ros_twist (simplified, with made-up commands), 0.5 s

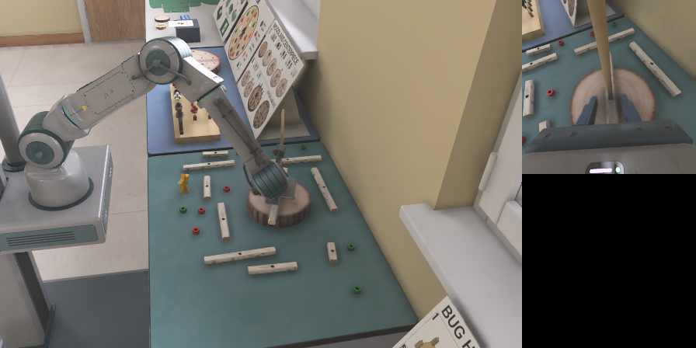R 632 -74 66, 25 66 -71, 94 -35 0, 42. Camera 384 -1112 910, 15 79 -59, 98 -18 2

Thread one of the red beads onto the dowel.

twist: {linear: {x: -0.104, y: 0.065, z: 0.057}, angular: {x: -0.05, y: 0.00, z: -0.07}}
gripper: {position: 0.042}
